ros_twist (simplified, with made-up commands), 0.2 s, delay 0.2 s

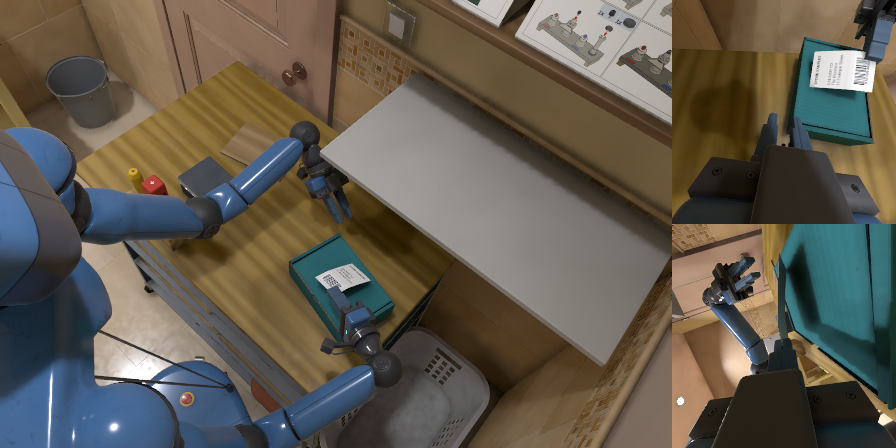R 517 -1 127, 3 97 -25, -12 -24 -96, 0. L 643 179 124, 11 -74 -66, -99 -13 -3, 20. Base. Camera 212 -401 1241, 31 43 -85, 87 -49 7

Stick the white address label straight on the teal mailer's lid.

right_twist: {linear: {x: 0.000, y: 0.007, z: -0.060}, angular: {x: -0.46, y: -0.16, z: 0.04}}
right_gripper: {position: 0.000}
left_twist: {linear: {x: -0.102, y: -0.113, z: -0.017}, angular: {x: -0.02, y: 0.00, z: -0.02}}
left_gripper: {position: 0.020}
cmd_vel: {linear: {x: 0.000, y: 0.000}, angular: {z: 0.00}}
